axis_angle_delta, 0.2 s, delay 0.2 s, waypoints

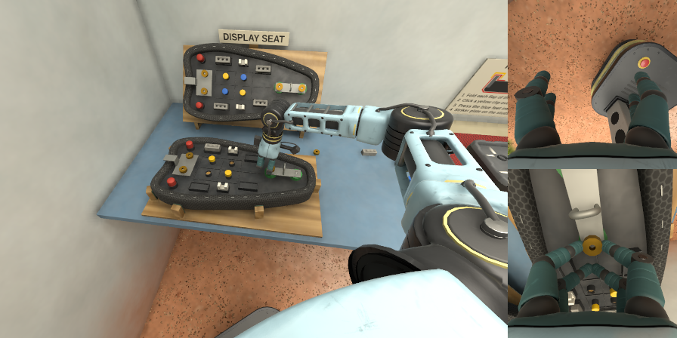R 516 -304 902, 5 6 -100, -70 72 0, 20, tips 18 -18 130, 19 18 131, -19 5 126, -19 -6 127. L 64 318 485, 0 0 -100, 48 -88 0, 112, tips 19 66 131, 19 -66 131, -19 -66 131, -19 66 131. Base. Head -29 50. Camera 120 -38 1453, 56 -31 -77, -48 -88 0

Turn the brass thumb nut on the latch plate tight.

right position: 0.4 -0.9 0.0; rotation: -0.01 -0.01 -1.00 33.5; gripper: 0.5; thumb: 0.0 1.0 -0.3; index: 0.0 -1.8 -0.6; middle: 0.0 -0.6 -0.2; ring: 0.0 0.6 -0.2
left position: 0.0 0.0 0.0; rotation: -0.03 -0.08 -1.00 0.8
base: 0.0 0.0 0.0
head: 0.2 0.0
